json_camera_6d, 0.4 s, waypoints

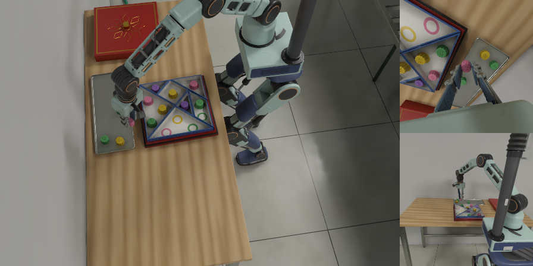R -262 -51 1500, -11 41 90, -58 71 -40, 27. Base. Camera 1378, -1 -48 -88
{"arm": {"position": [-0.262, -0.051, 1.500], "rotation": [0.804, 0.571, -0.165, -0.585, 0.709, -0.395], "gripper": 0.027}, "base": [0.000, 0.000, 0.000]}

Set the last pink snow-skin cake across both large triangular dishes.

{"arm": {"position": [-0.167, -0.038, 1.494], "rotation": [0.539, 0.791, -0.289, -0.840, 0.479, -0.256], "gripper": 0.027}, "base": [0.000, 0.000, 0.000]}
